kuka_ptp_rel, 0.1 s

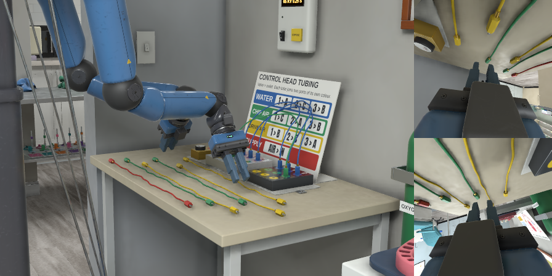R joints -15 4 81 -37 -96 -66, 444 -255 64, 0 -62 -78, 99 -12 10, 20. L joints -24 8 76 -35 -100 -59, 446 190 63, 1 62 -78, -99 -11 -10, 20. Torso joints 777. Base. Camera -380 -1514 466, 49 85 -20, 87 -50 1

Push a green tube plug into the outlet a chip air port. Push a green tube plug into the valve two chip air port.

R: PTP_REL {A1 -1.19, A2 0.20, A3 -2.26, A4 -1.98, A5 -0.24, A6 -0.24}
L: PTP_REL {A1 -0.62, A2 0.02, A3 -1.91, A4 -1.77, A5 -0.09, A6 -0.86}
